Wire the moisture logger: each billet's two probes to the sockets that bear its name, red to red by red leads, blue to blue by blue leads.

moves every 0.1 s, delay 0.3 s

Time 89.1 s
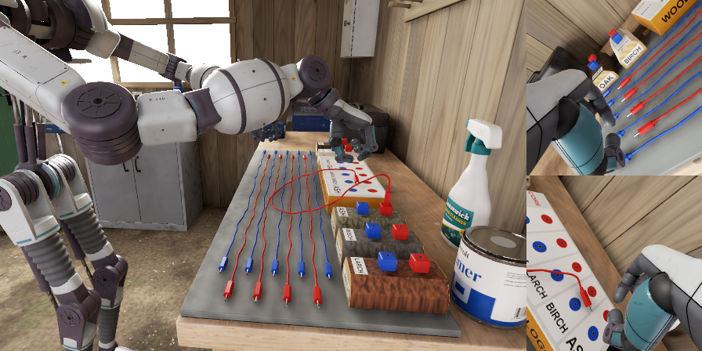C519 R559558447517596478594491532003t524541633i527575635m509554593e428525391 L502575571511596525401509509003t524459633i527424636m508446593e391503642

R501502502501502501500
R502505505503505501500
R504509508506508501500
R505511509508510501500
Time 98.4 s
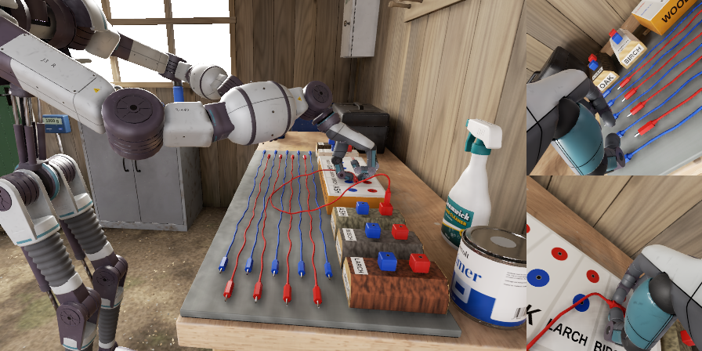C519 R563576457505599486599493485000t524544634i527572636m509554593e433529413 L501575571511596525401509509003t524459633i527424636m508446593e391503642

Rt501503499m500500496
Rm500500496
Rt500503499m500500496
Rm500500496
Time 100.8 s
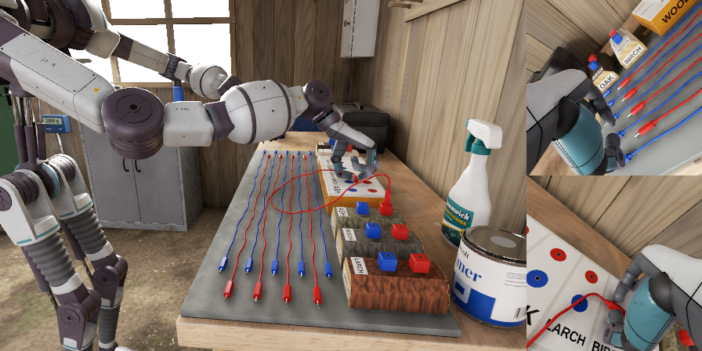C519 R563575457504599486599494485004t524540633i527576635m509554589e433529413 L501575571511596525401509509003t524459633i527424636m508446593e391503642

Rt500505500
Rt500504500i501495500
Rt500499500i500498500
Rt500500499i500499499m500500499
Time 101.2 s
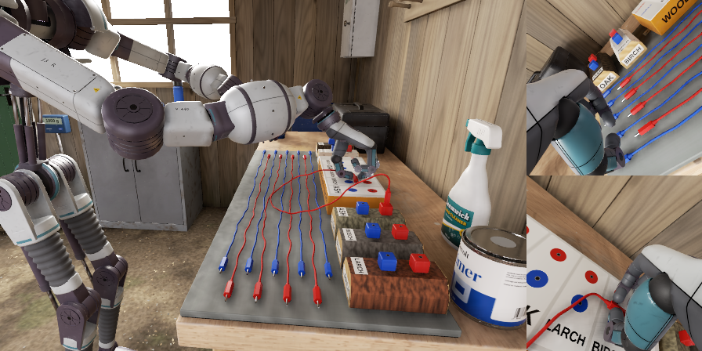C519 R563575457504599486599493485000t524545633i527572635m508554593e433529413 L501575571511596525401509509003t524459633i527424636m508446593e391503642

Rt500502498i500498498m501499496
R500501500
Rt500504498i500497499m500500496
Rm500500496
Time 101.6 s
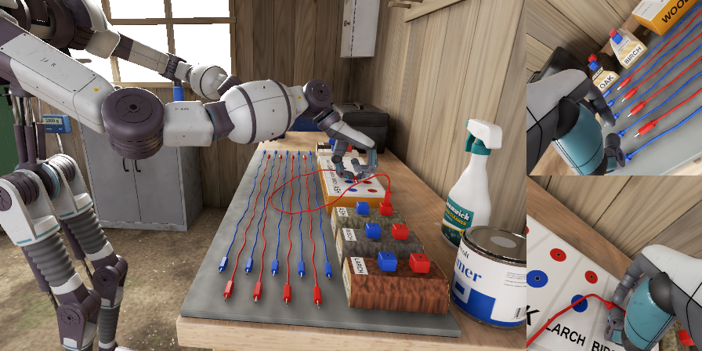C519 R563575457504599486599494485000t524544633i527571635m509554591e433529413 L501575571511596525401509509003t524459633i527424636m508446593e391503642

Rm500500496
Rt501503499m500500496
Rm500500496
Rt502508496i502492496m500501497
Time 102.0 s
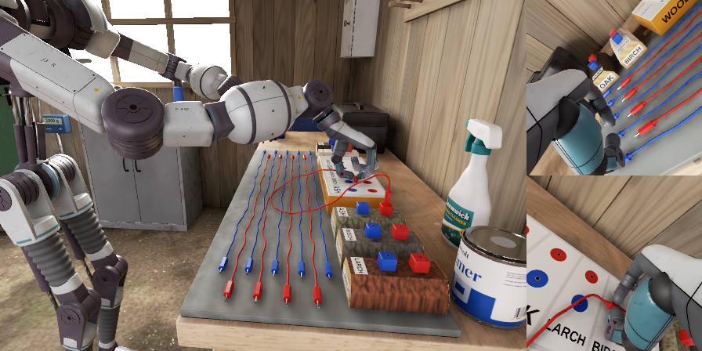C519 R563575457504599486599493485000t524545633i527571635m509554586e433529413 L501575571511596525401509509003t524459633i527424636m508446593e391503642

Rt503516492i503485492m500501499
R500500500t504522487i505479487m500501499
R500499500i504479487m500501498
R500497500t504523487m500501497
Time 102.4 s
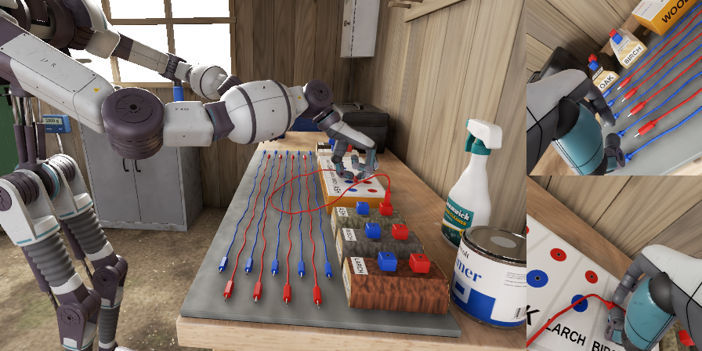C519 R563575457504599486599493485000t524545633i527571635m509555582e433529413 L501575571511596525401509509003t524459633i527424636m508446593e391503642

R500493500
R500490500m500500498
R500489500
R500491500
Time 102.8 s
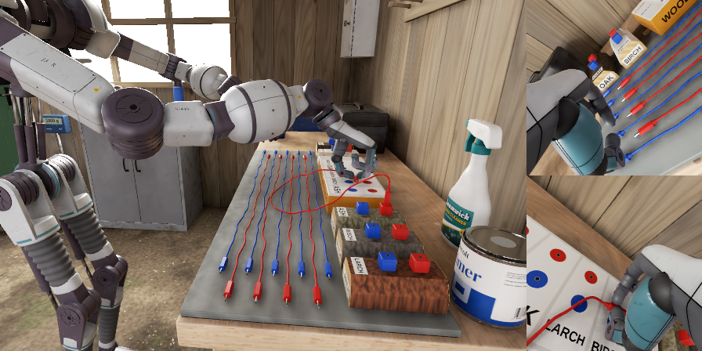C519 R563573457504599486599493485000t523545633i527571636m509556580e433529413 L502575571511596525401509509003t524459633i527424636m508446593e391503642

hold
Ri505478485
hold
hold
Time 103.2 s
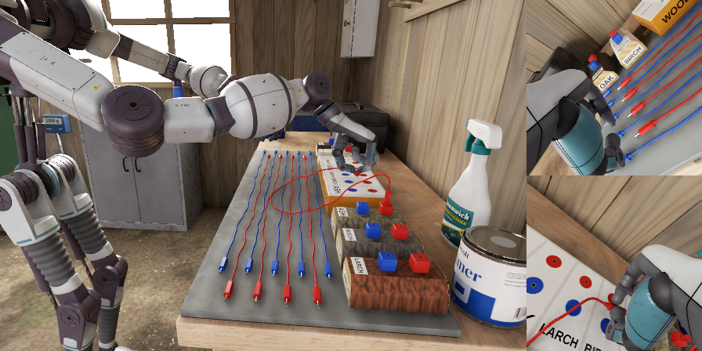C519 R563570457504599486599493485000t523545633i527571636m509556579e433528412 L501575571511596525401509509003t524459633i527424636m508446593e391503642

R500510500t505519490i504481488m500500499
R500519500t504513494i503487492e498504500
R499516500t501504498i501495498m500501500
Rt499500500i499500500m500500501
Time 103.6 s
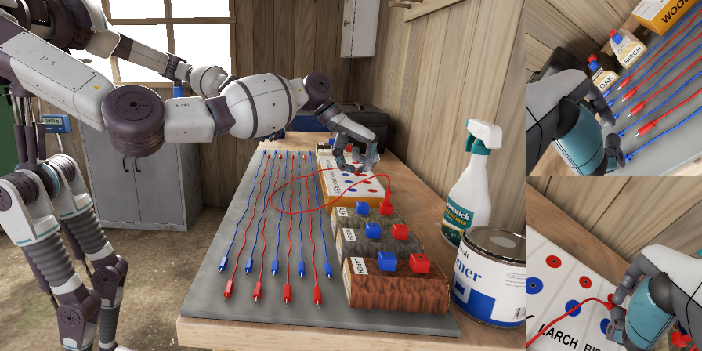C519 R563571457505599486599493485000t523545633i527571636m509556579e433528413 L502575571511596525401509509003t524459633i527424636m508446593e391503642

Rt499499500i499501500
Rt500498500
Rt500498500i500502500
R501501500t500496500i499504500
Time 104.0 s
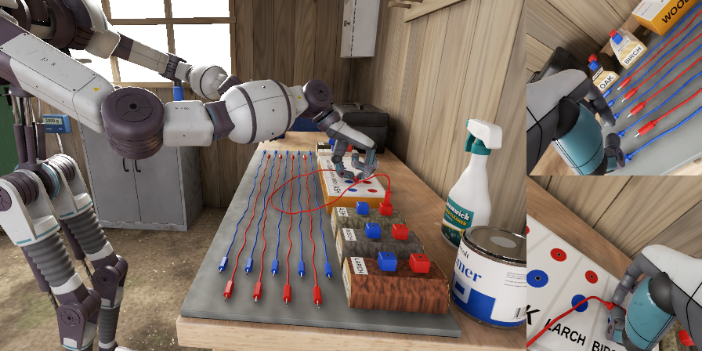C519 R563575457505599486599493486000t522545633i527571636m509556579e433529412 L501575571511596525401509509003t524459633i527424636m508446593e391503642

hold
Rt501498500m500499504
Ri500501499m500499508
Ri500500499m500498509
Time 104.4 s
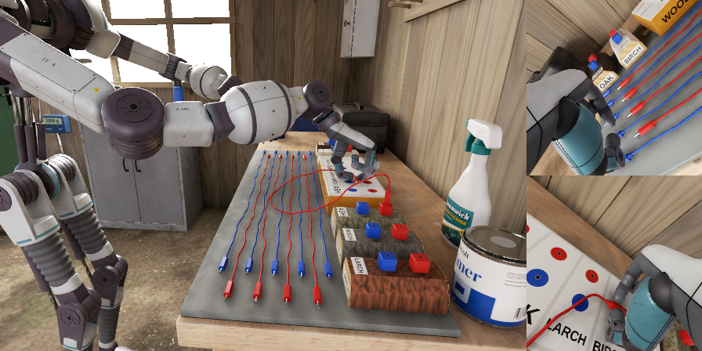C519 R563575457504599486599494485004t522541633i526575636m509556579e433529412 L502575571511596525401509509003t524459633i527424636m508446593e391503642

Rt501500500m500500509
Rm500500506
hold
Rm500500502
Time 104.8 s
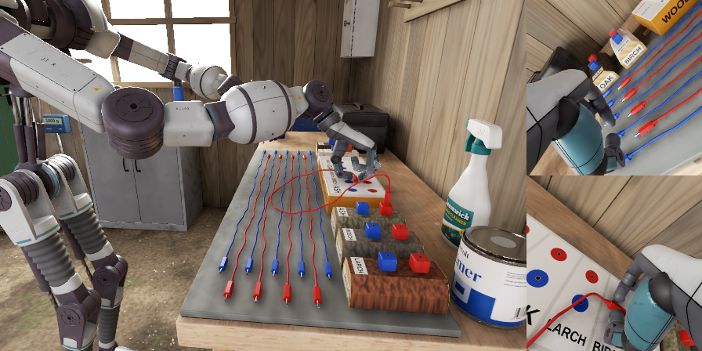C519 R563575457504599486599493485004t524541633i526576636m509554590e433529412 L501575571511596525401509509003t524459633i527424636m508446593e391503642

R500499500
R499495499
R499488498499500500500
R497478494496501500500
R495470491495501500500
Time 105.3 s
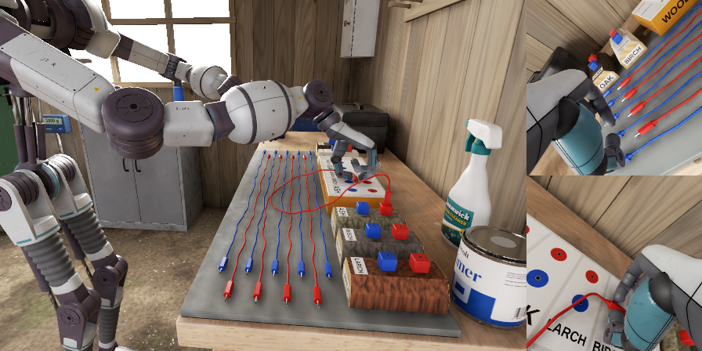C519 R563574457504599486599493485004t524541633i526576636m509554592e433529412 L501575571511596525401509509003t524459633i527424636m508446593e391503642

R494468487494500500500
R493472486493500500500
R495485490495501500500
R497497494497501501500
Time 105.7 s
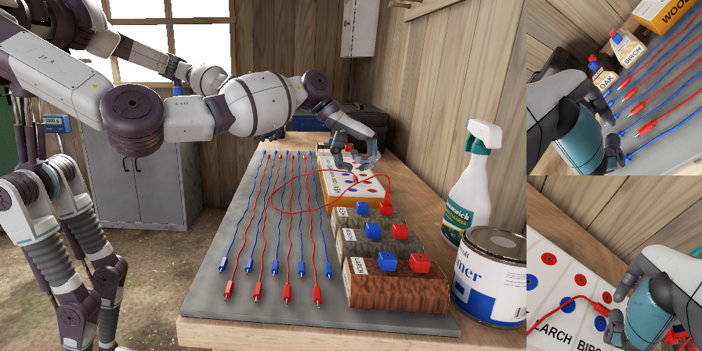C519 R561565454505598480599492485004t524541633i526576636m509554592e434526408 L502575571511596525401509509003t524459633i527424636m508446593e391503642

R499502497498500501500
hold
hold
hold
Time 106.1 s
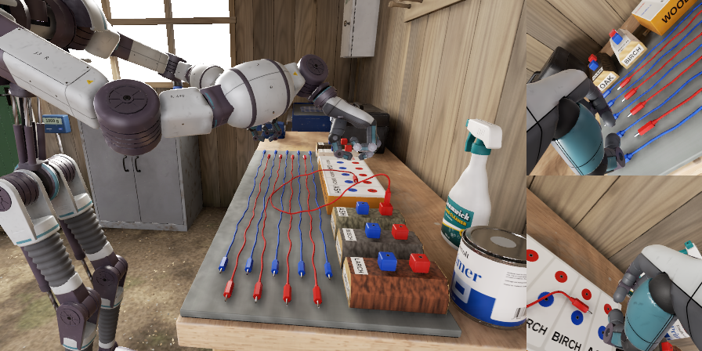C519 R559559450504596474598491485004t524541633i526576636m509554592e434525406 L501575571511596525401509509003t524459633i527424636m508446593e391503642

R500503502
R502506505501500500500
R504511509503499500500
R505515511505499500500
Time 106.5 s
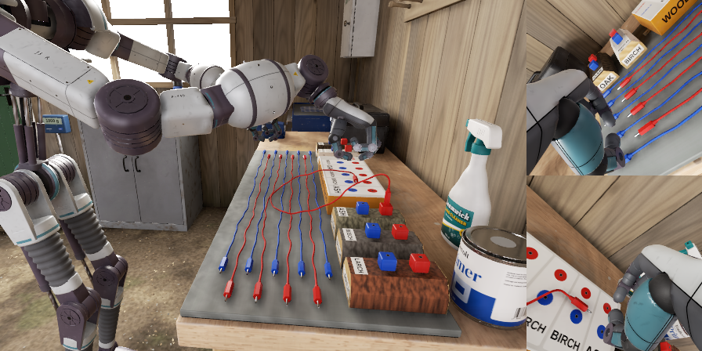C519 R559559450505596473599491485004t524541633i526576636m509554592e434525406 L501575571511596525401509509003t524459633i527424636m508446593e391503642

R504519512506499500500e499505505
R504520511507499500500e498505505
R504519509506499499500
R503517507504499499500
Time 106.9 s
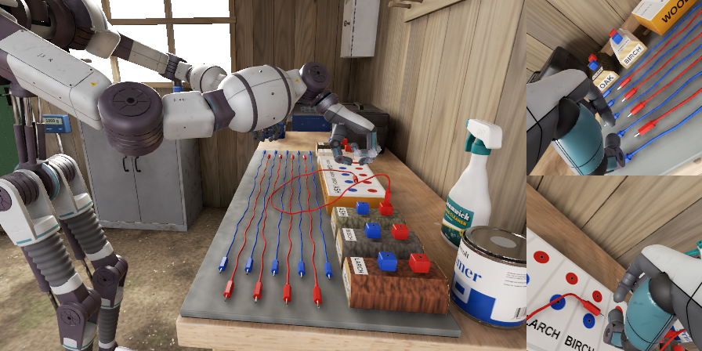C519 R561566455504598480599493486004t524541633i526576636m509554592e434526409 L501575571511596525401509509003t524459633i527424636m508446593e391503642

R501516504
R501513502501500500500
R501508501
R500505500
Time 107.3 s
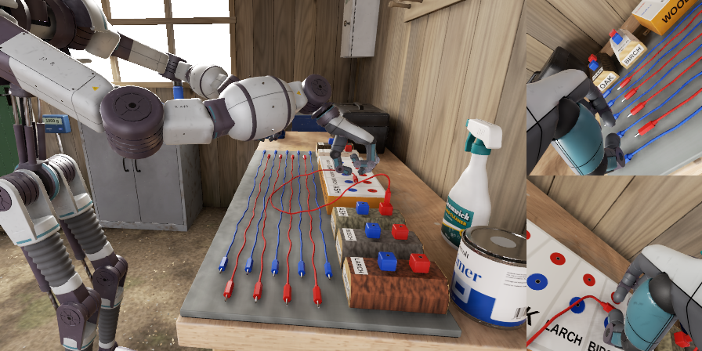C519 R562573458505599486599493487004t524541633i526576636m509554592e433529412 L501575571511596525401509509003t524459633i527424636m508446593e391503642

hold
R500501500
hold
hold
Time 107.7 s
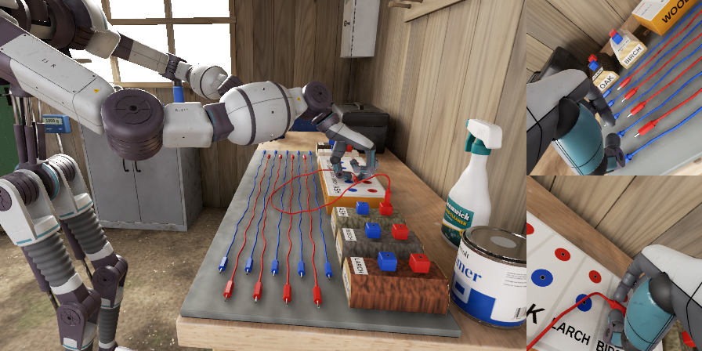C519 R563576458505599486599493487004t524541633i526576635m509554592e432530413 L501575571511596525401509509003t524459633i527424636m508446593e391503642

Rt500503500i500497500
Rt500505500i500495500
hold
Rt500504500i500495500
Rt500500499i500499499
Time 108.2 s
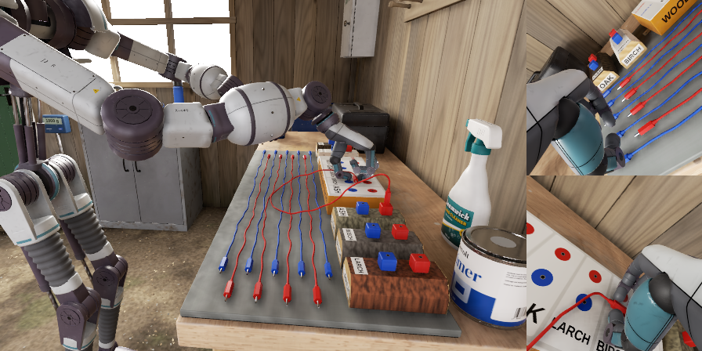C519 R563576458505599486599493487000t524543633i527573635m509554592e432530413 L501575571511596525401509509003t524459633i527424636m508446593e391503642

Rt501501498i501497498m500500497
Rt501502498m500499496
Rt501503499
Rm500500496
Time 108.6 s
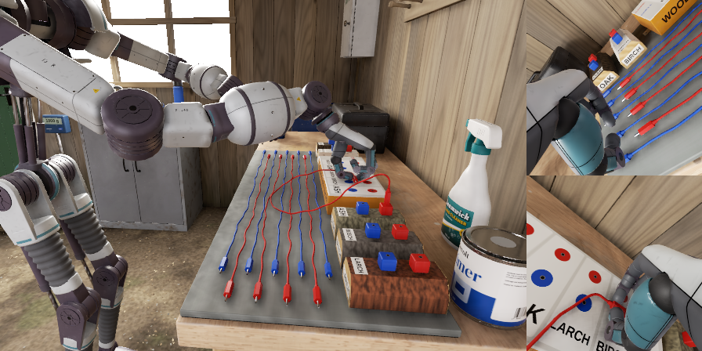C519 R563576458505599486599493487000t524544633i527572635m509554592e432530413 L501575571511596525401509509003t524459633i527424636m508446593e391503642

Rm500500496
Rm500500496
Rm500500496
hold
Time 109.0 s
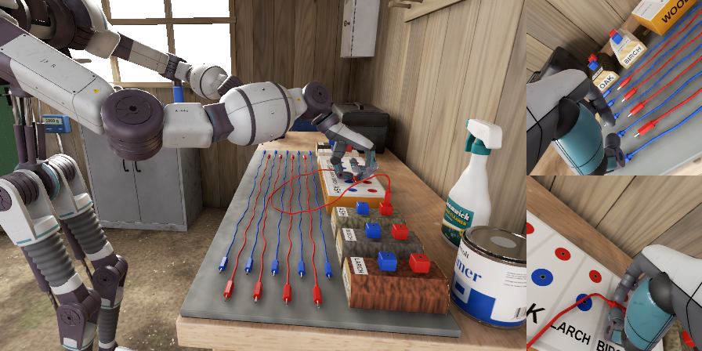C519 R563576458505599486599493487000t524544633i527571635m509554587e432530413 L501575571511596525401509509003t524459633i527424636m508446593e391503642

Rt500502500i500499500m500500499
Rt500500499i500499500m500500502
Rt500499500i500501500
hold
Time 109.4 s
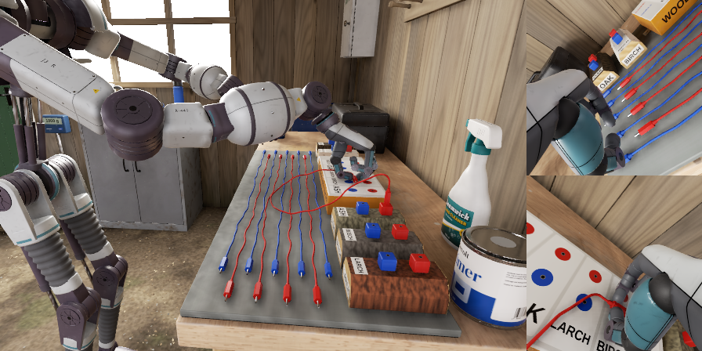C519 R563576458505599486599493487000t524544633i527572635m509554583e432530413 L501575571511596525401509509003t524459633i527424636m508446593e391503642

Rt500499500i500502500
Rt500498500i500502500
Rt500497500i499503500
Ri500502500
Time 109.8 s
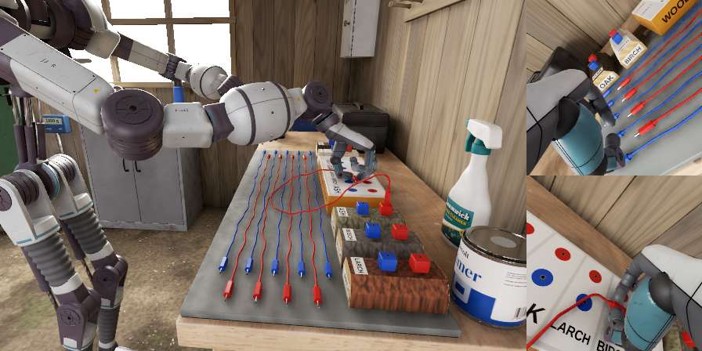C519 R563576458505599486599493487000t524543633i527573635m509554585e432530413 L501575571511596525401509509003t524459633i527424636m508446593e391503642

Rt500499500i500501500
hold
R500499500
R500498500m500500503
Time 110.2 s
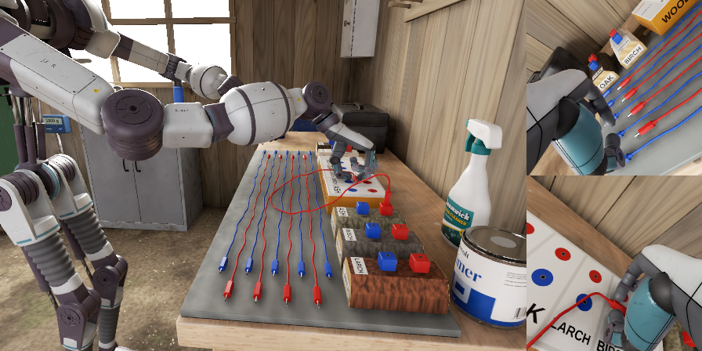C519 R563576458505599486599493487004t524540633i527575635m509554585e432530413 L501575571511596525401509509003t524459633i527424636m508446593e391503642

R500497500i499501500m500500505
Rm500500506
Rm500501505
hold
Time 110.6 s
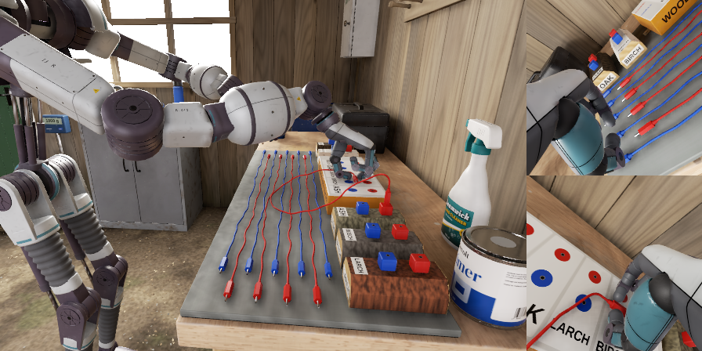C519 R563575458505599486599493487004t524541633i527576635m509554589e432530413 L501575571511596525401509509003t524459633i527424636m508446593e391503642

R500501500t500503501i500497501
Rt500505501i500496501
Ri500495500
Rt500504500i501494500
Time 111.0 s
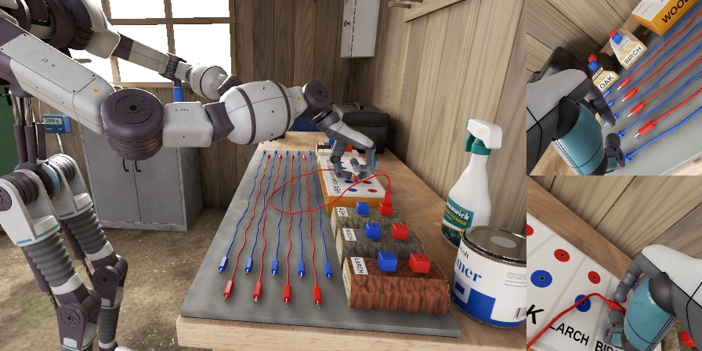C519 R563575458505599486599493487004t524541633i526576635m509554592e432530413 L501575571511596525401509509003t524459633i527424636m508446593e391503642

Rt500499499i500499499
Rt500501498i500498498m500500499
Rt501502498i501497498m500499496
hold
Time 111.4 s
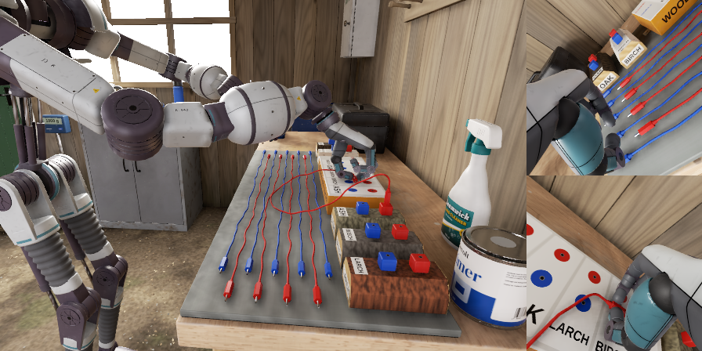C519 R563575458505599486599493487000t524544634i527572636m509555592e432529413 L501575571511596525401509509003t524459633i527424636m508446593e391503642

Rt501503499m500500496
Rm500500496
Rt500504499m500500496
Rm500500496
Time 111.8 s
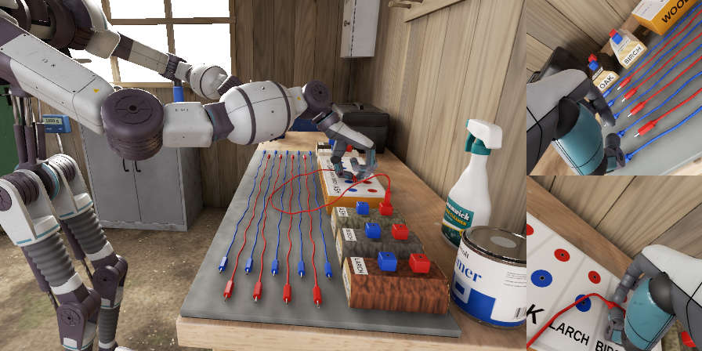C519 R563575458505599486599493487000t524544633i527571635m509554588e432530413 L501575571511596525401509509003t524459633i527424636m508446593e391503642

hold
Rt501509496i501492496m500501498
Rt502516492i502485491
R500500500t503522487i504479486m500501498
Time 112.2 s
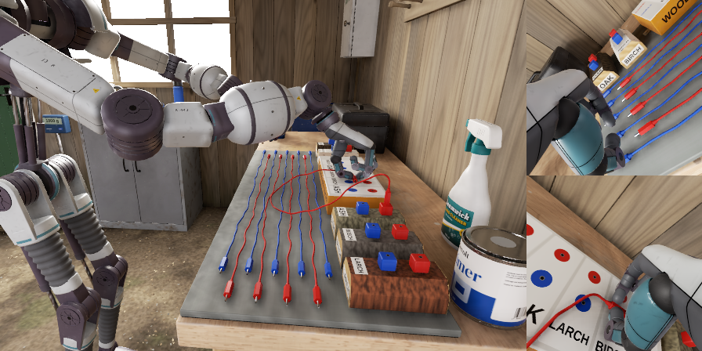C519 R563575458505599486599493487000t524545633i527571636m509554584e432530413 L501575571511596525401509509003t524459633i527424636m508446593e391503642

R500499500m500501497
R500497500t504523487i505478486
R500493500m500500498
R500490500m500500498
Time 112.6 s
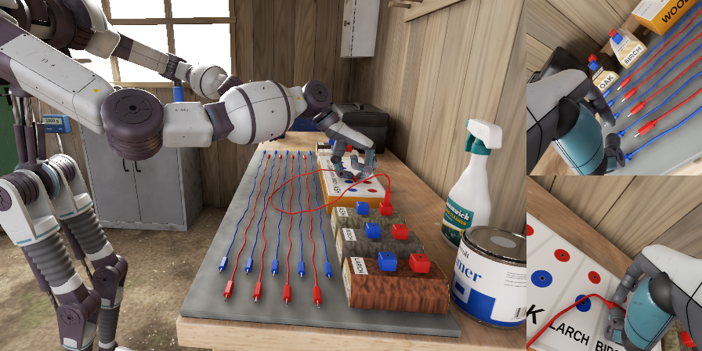C519 R562575458505599486599493487000t524545633i527571636m509555582e432530413 L501575571511596525401509509003t524459633i527424636m508446593e391503642

R500489500
R500492500
R500496500
hold
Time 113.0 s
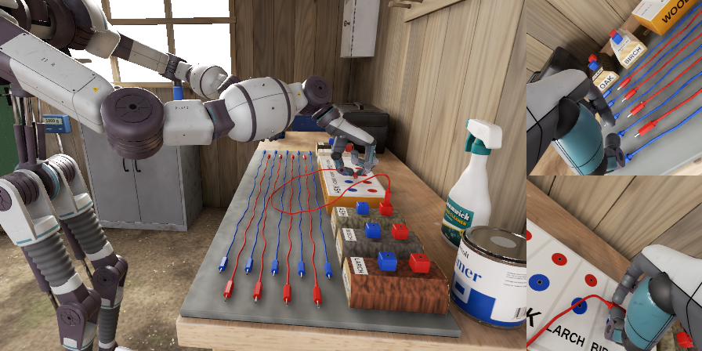C519 R563571458505599486599493487000t524545633i527571636m509556579e433529412 L501575571511596525401509509003t524459633i527424636m508446593e391503642

hold
hold
R500510500t503519489i504481488
R500518500t502513493i503487492
R499515500t501505498i501495498
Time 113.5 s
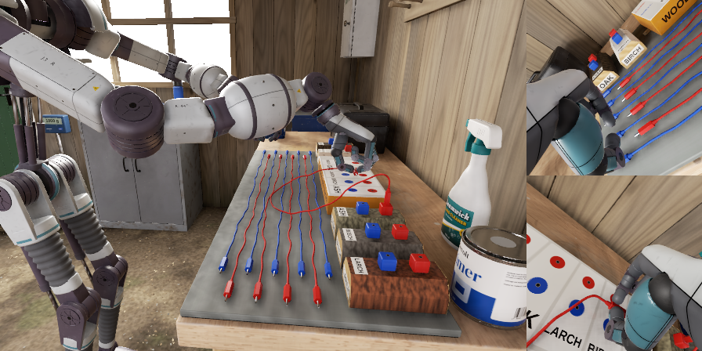C519 R563570458505599486599493487000t524545633i527571636m509556579e433528412 L501575571511596525401509509003t524459633i527424636m508446593e391503642

Rt500499500i499501500
R500502500i499501500
Rt500498500i499502500
Ri500502500
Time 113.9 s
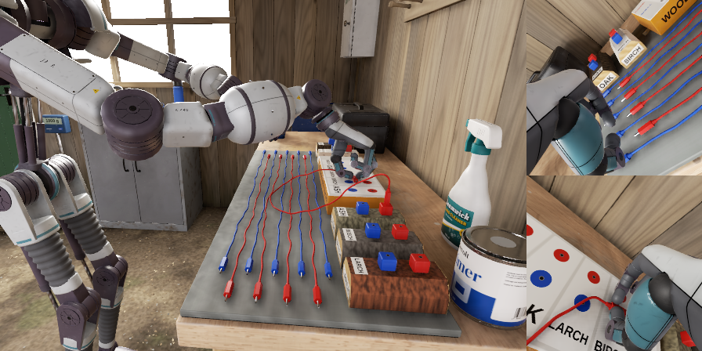C519 R562575458505599486599493487000t523545633i528571636m509556579e432530413 L501575571511596525401509509003t524459633i527424636m508446593e391503642

R501499500t500496500i499504500
Rm500500501
Rt501498500i500502500m500499506
Rm500498509
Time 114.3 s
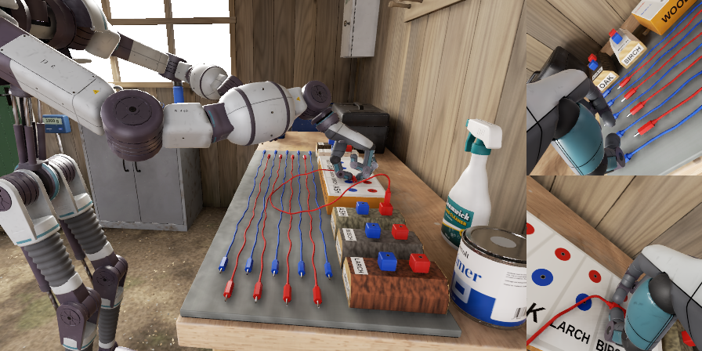C519 R562575458505599486599493487001t523543633i527574636m509556579e432530413 L502575571511596525401509509003t524459633i527424636m508446593e391503642

Ri500500499m500498509
Rm500500507
Rm500501505
Rm500501504
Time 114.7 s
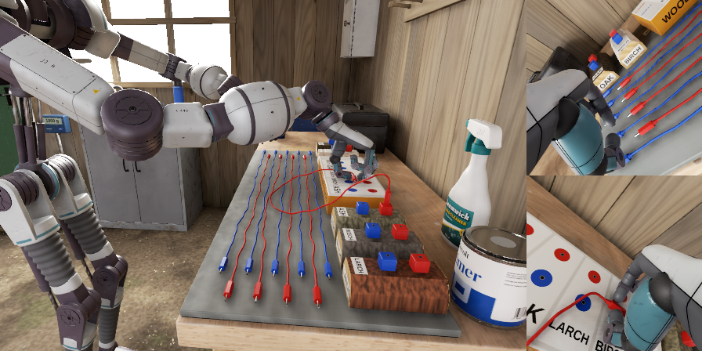C519 R562575458505599486599493487004t524541633i527576636m509554585e432530413 L501575571511596525401509509003t524459633i527424636m508446593e391503642

hold
R500499500
R500495499
R499488498499500500500
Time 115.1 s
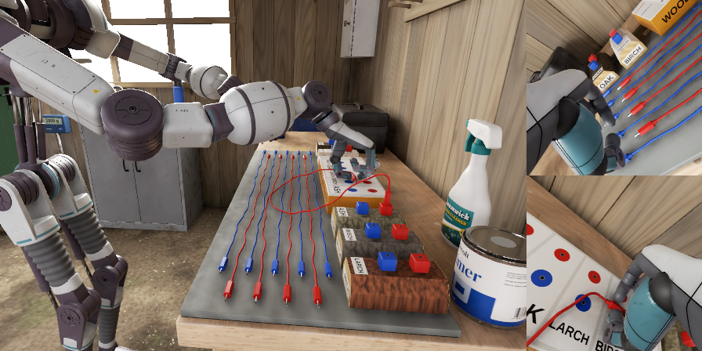C519 R562575458505599486599493487004t524541633i526576635m509554592e432530413 L501575571511596525401509509003t524459633i527424636m508446593e391503642

R497477495496500500500e504491491
R495469491494500500500e505487488
R494468487494501500500
R494471486494501501500
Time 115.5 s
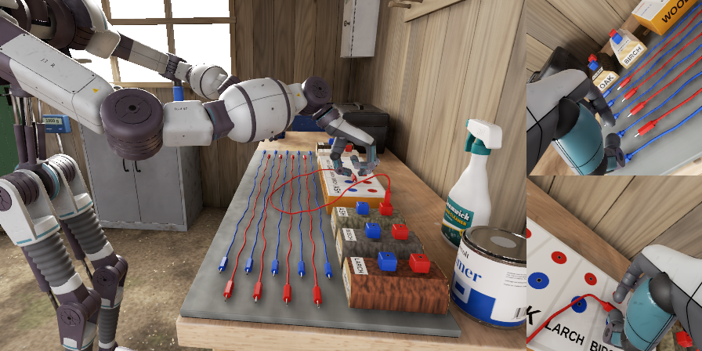C519 R562568457506598482599492487004t524541633i526576635m509554593e433528411 L502575571511596525401509509003t524459633i527424636m508446593e391503642

R495485489494500501500
R497497494496500501500
R498503498
hold
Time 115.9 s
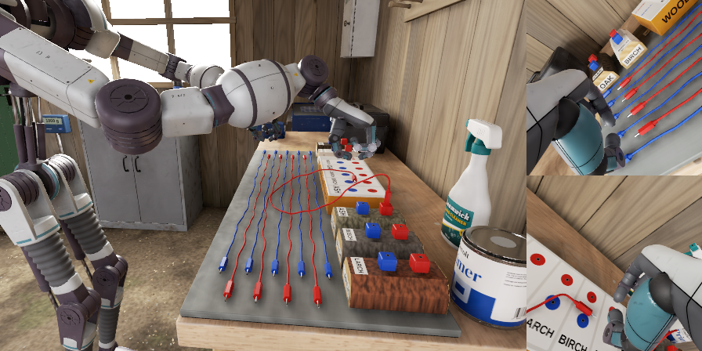C519 R559558451505597475599491487004t524541633i526576635m509554593e434524406 L501575571511596525401509509003t524459633i527424636m508446593e391503642

hold
hold
R501502502
R502506505501500499500
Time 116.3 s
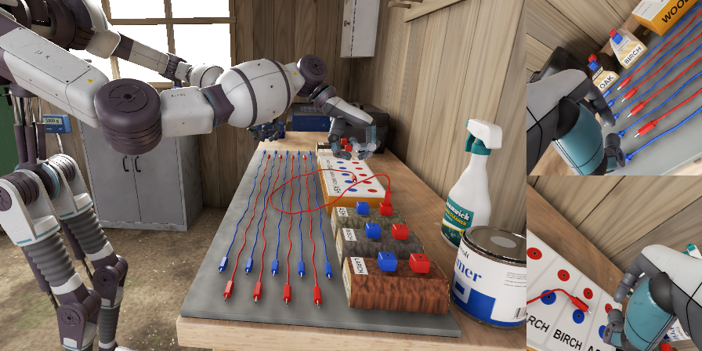C519 R559559451505596473599492487004t524541633i526576635m509554593e434524406 L502575571511596525401509509003t524459633i527424636m508446593e391503642

R504511508503500499500
R504516510505500500500
R505519511507500500500
R504521511507501499500
